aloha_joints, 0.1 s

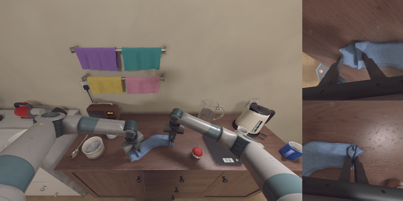R joints 55 30 -68 99 60 -96 68, 586 -149 124, 1 1 -100, -14 -99 -1, 11. L joints 74 31 -101 116 -111 79 -46, 483 107 128, 0 0 -100, 71 -70 0, 65. Torso joints 753. Base. Head 0 35. Camera 143 0 803, 82 0 -58, 0 -100 0
[1.289, 0.545, -1.762, 2.019, -1.944, 1.381, -0.811, 0.51, 0.952, 0.529, -1.181, 1.723, 1.049, -1.676, 1.195, 0.08, 0.753, 0.000, 0.000, 0.000, 0.000, 0.610]

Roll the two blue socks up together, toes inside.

[1.289, 0.544, -1.762, 2.018, -1.943, 1.381, -0.812, 0.51, 0.950, 0.523, -1.184, 1.717, 1.046, -1.672, 1.194, 0.07, 0.752, 0.000, 0.000, 0.000, -0.002, 0.610]
